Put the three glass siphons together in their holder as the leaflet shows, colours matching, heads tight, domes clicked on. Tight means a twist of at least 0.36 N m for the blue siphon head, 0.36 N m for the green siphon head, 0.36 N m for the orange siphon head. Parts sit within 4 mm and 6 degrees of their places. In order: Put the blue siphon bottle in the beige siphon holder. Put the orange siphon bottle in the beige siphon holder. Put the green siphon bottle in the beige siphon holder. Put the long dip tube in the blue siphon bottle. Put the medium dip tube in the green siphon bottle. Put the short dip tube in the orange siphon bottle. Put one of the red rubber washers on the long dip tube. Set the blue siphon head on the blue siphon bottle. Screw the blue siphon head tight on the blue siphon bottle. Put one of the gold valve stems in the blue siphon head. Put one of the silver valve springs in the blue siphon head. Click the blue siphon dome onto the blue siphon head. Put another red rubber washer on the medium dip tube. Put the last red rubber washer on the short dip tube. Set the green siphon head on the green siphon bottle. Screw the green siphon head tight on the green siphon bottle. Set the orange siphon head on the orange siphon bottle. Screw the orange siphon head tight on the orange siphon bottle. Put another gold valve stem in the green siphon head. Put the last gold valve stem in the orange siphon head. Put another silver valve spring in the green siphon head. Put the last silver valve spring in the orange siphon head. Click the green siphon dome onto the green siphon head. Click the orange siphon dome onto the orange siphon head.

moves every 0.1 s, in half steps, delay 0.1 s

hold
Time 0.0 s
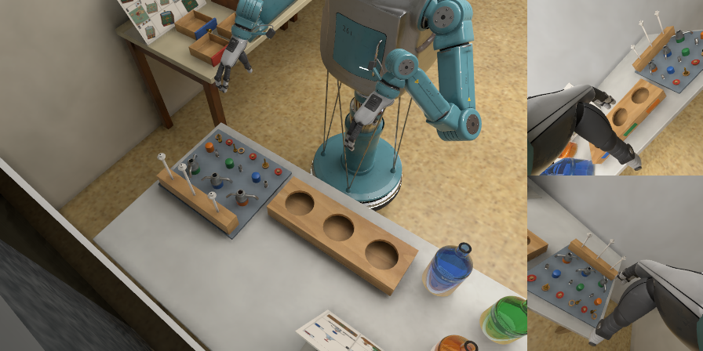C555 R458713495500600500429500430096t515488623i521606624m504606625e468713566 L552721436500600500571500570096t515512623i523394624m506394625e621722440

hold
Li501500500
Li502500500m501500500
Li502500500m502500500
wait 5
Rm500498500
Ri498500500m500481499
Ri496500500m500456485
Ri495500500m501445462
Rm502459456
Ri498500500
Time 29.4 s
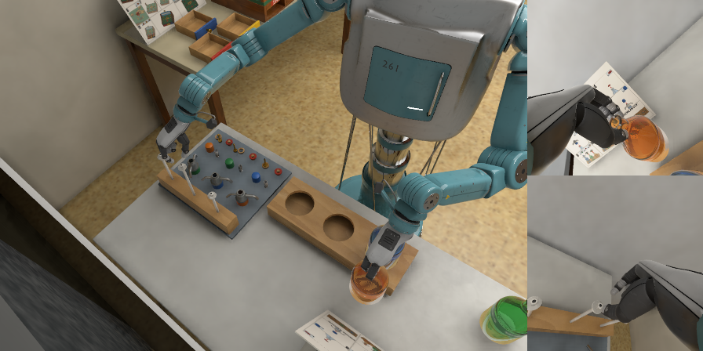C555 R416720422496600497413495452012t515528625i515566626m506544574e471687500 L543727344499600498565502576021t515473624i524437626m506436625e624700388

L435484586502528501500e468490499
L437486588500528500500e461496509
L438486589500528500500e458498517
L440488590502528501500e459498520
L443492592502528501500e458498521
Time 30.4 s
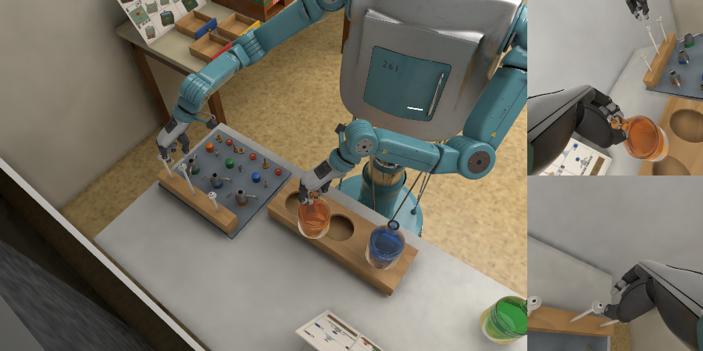C555 R416720422496600497413495452012t515528625i515566626m506544574e471687500 L511724394498600499594502535021t515473624i524437626m506436625e604696394

L467508580502514501500e468464489
L475512566500512500500e473468493
L483516552500510500500e479476495
L489518536502508501500e484480495
L494518523e490488497
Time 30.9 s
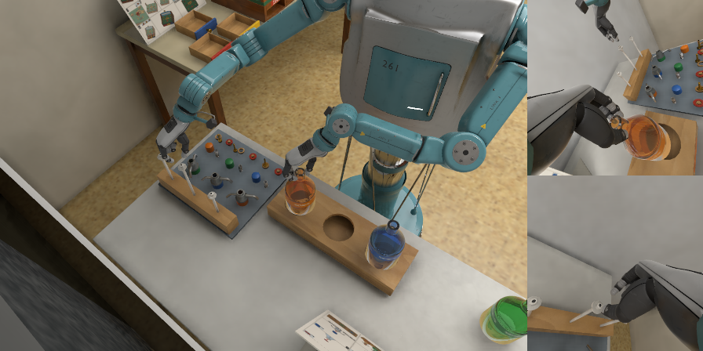C555 R416720422496600497413495452012t515528625i515566626m506544574e471687500 L504729411498600500597502525021t515473624i524437626m506436625e597689392

L495516514e494492498
L497508508e496496499
hold
hold
L503496500
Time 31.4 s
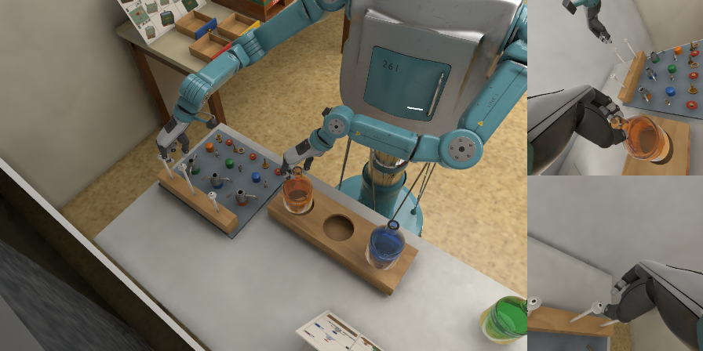C555 R416720422496600497413495452012t515528625i515566626m506544574e471687500 L503732412498600500597502525021t515473624i524437626m506436625e597688392

hold
hold
L500498500
L502500501e498492496
L502500501e496486492
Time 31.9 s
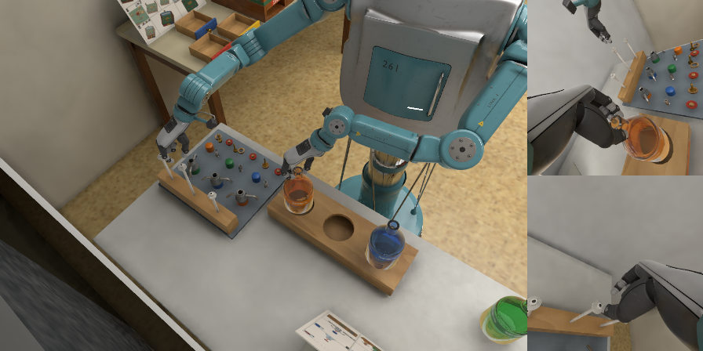C555 R416720422496600497413495452012t515528625i515566626m506544574e471687500 L504732412498600500597502525021t515473624i524437626m506436625e597688392

L502500501e497486490
L502500501e497488490
L502500501e499488492
L503500502e497488493
L503500502t504474490i497516494m500511496e497488493
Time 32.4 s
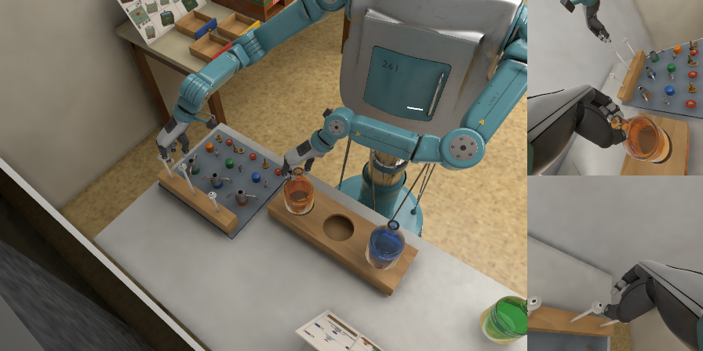C555 R416720422496600497413495452012t515528625i515566626m506544574e471687500 L504733413498600500597502525021t515473624i524437626m506436625e596685390

L502502501e497490493
L503504500
L503504500
L502506501
L500506500
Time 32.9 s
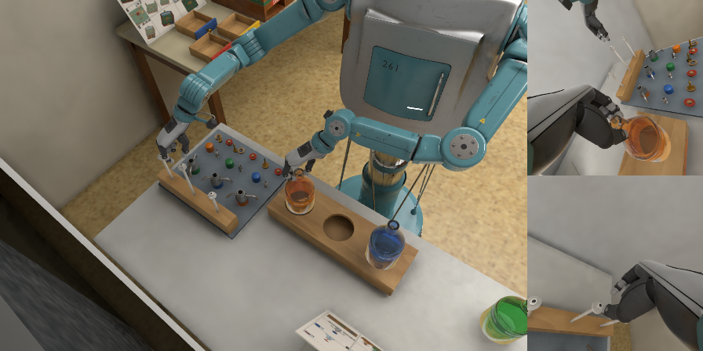C555 R416720422496600497413495452012t515528625i515566626m506544574e471687500 L505735413498600500597502525021t515472624i524437626m506436626e597684389

L500508500
L500508500
L500508500
L500508500
L500508500
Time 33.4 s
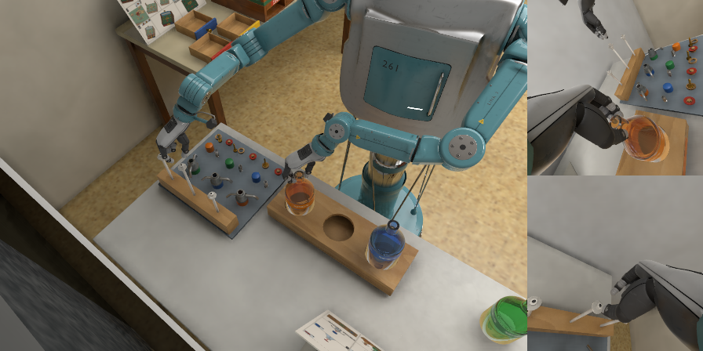C555 R416720422496600497413495452012t515528625i515566626m506544574e471687500 L505739413498600500597502525021t515472624i524437626m506436626e597686390

L500506500
L500506500
L500506500
L499508502
L499508502
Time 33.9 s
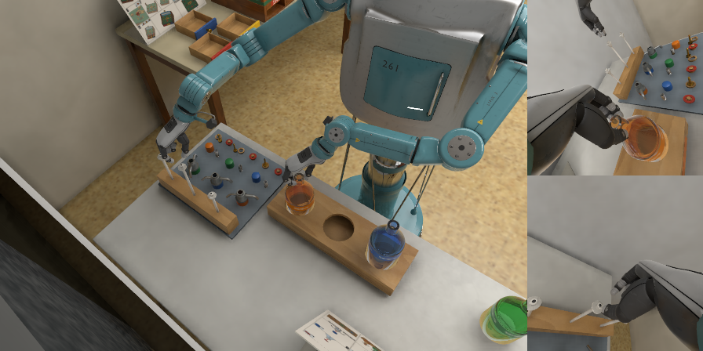C555 R416720422496600497413495452012t515528625i515566626m506544574e471687500 L504741413498600500597502525021t515472624i524437626m506436626e597687391

L500508500
L500506500e501510508
L500508500e501510508
L500508500
L500508500
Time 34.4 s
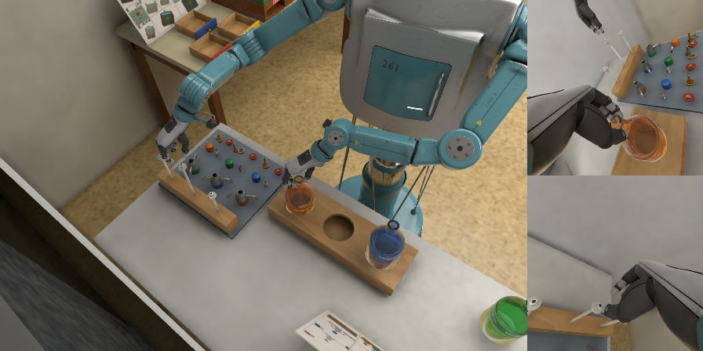C555 R416720422496600497413495452012t515528625i515566626m506544574e471687500 L504744413498600500597502525021t515472624i524437626m506436626e597689393

L500506500
L500506500
L500506500
L502508501
L502510501
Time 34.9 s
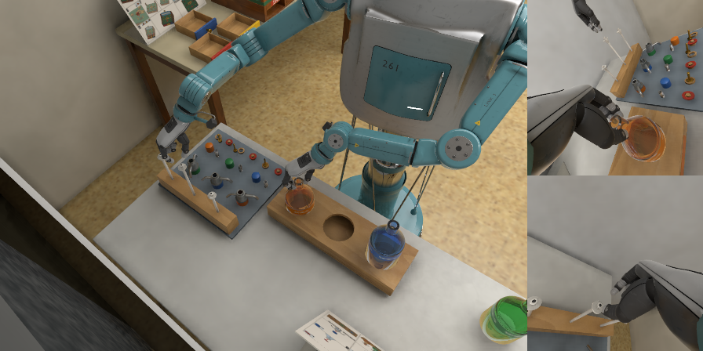C555 R416720422496600497413495452012t515528625i515566626m506544574e472687500 L504746413498600500597502525021t515473624i523438626m506436625e597690393

L501508498
L500496500
hold
hold
hold
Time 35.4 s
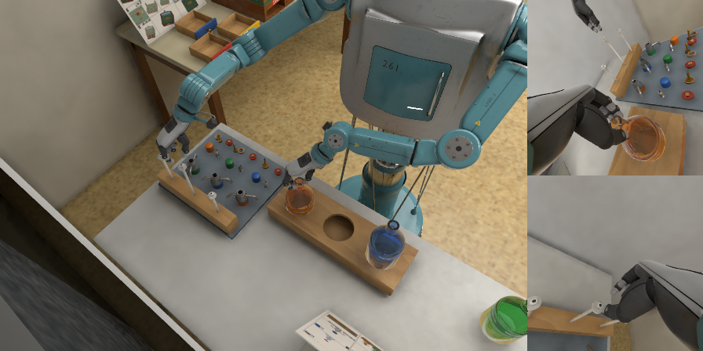C555 R416720422496600497413495452012t515528625i515566626m506544574e471687500 L504747413498600500597502525021t515473624i523438626m506436625e597690393

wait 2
L500502500t502486497i499507498m500505498
Lt500499500i500501500m500501500
Lt500501500i500499500m500499500
Lt500501500i500498500m500498500
Lt500501500i500498500m500498500
L500500500t500502500i500497500m500497500
Lt501507500i500490500m500492500
Lt501508500i500490500m500491500
Lt501504500
